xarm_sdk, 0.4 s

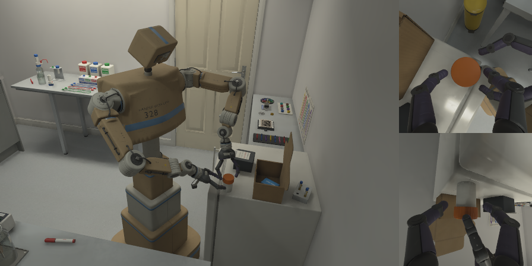R 434 102 62, 44 71 -55, -85 53 1, 69, tips 0 -43 146, 0 43 147. L 453 143 89, 36 -22 -91, -52 -86 1, 70, tips 0 44 146, 0 -43 147. Base. Camera 1064 -837 991, -56 67 -49, 75 66 4
right.set_servo_cartesian([433.9, 101.9, 61.9, 179.4, 56.8, -122.4])
right.set_gripper_position(463)
right.move_thumb(0.0, -42.7, 146.1)
right.move_index(0.0, 42.6, 146.6)
left.set_servo_cartesian([452.6, 143.2, 88.7, 179.6, -24.7, -30.9])
left.set_gripper_position(473)
left.move_thumb(0.0, 43.7, 146.1)
left.move_index(0.0, -43.1, 146.6)
base.move(0.0, 0.0, 0.0)

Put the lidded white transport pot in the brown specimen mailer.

right.set_servo_cartesian([433.8, 102.0, 62.1, 179.4, 56.9, -122.5])
right.set_gripper_position(460)
right.move_thumb(0.0, -43.0, 145.6)
right.move_index(0.0, 42.3, 146.6)
left.set_servo_cartesian([453.6, 142.4, 83.2, 179.6, -24.9, -30.9])
left.set_gripper_position(475)
left.move_thumb(0.0, 44.4, 146.0)
left.move_index(0.0, -43.3, 146.6)
